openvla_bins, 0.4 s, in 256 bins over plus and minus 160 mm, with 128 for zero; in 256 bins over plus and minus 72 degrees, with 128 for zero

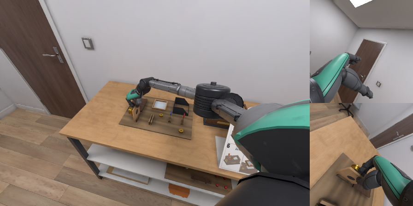R -121 17 808, 9 60 79, -97 -13 22, 3, tips 16 35 124, 24 53 126, 7 53 125, -10 41 58, -21 40 53. L -586 -23 1, 27 -52 81, 84 53 6, 96, tips 15 12 123, 21 -106 124, 4 -106 125, -13 -107 122, -28 -104 102. Base. Head -30 41. Camera 666, 0 -75 -66

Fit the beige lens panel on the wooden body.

134 101 107 128 127 127 0 128 128 128 128 128 128 128 128 128 128 128 128 128 129 127 128 128 128 128 128 128 255 128 128 128 128 128 128 128 128 128 128 128 128 128 128 128 128 128 128 128 128
